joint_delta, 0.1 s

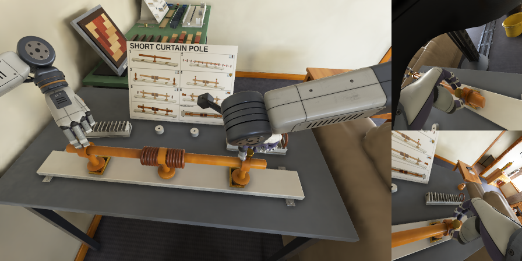R joints 109 26 -108 125 72 -98 135, 452 -100 154, 0 0 -100, 79 -61 0, 30, tips 15 24 124, 24 69 125, 6 70 125, -10 41 64, -22 39 57. L joints 78 65 -73 87 120 -109 -106, 451 367 155, 0 0 -100, 71 71 0, 30, tips 15 -24 124, 24 -70 126, 6 -70 125, -10 -40 64, -21 -39 58. Torso joints 627. Base. Camera 131 8 559, 69 7 -73, 10 -100 0

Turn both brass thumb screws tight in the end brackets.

R520607473576377673217499t501500500i500499500m500500500r500500501l500500502 L473592517568529682732500t500500500i500500500m501500500r500500502l500500501 B500500500
